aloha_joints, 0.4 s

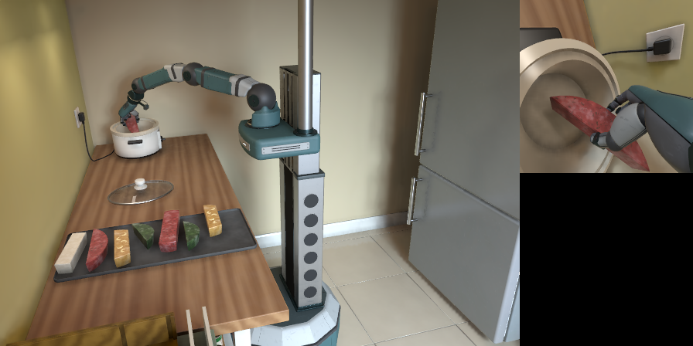R joints 46 71 36 33 -63, 600 -602 159, -19 -58 -79, 97 1 -24, 26, tips 17 21 124, 16 80 125, 6 45 63. Torso joints 726. Base. Camera 437 1579 711, -20 -90 -38, -97 24 -4
[0.811, 1.244, 0.637, 0.577, -1.103, 0.27, 0.017, 0.021, 0.124, 0.016, 0.080, 0.125, 0.006, 0.045, 0.063, 0.726, 0.000, 0.000, 0.000]

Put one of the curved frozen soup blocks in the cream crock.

[0.811, 1.307, 0.640, 0.508, -1.102, 0.11, 0.018, 0.048, 0.117, 0.018, 0.054, 0.120, 0.006, 0.045, 0.063, 0.726, 0.000, 0.000, 0.000]
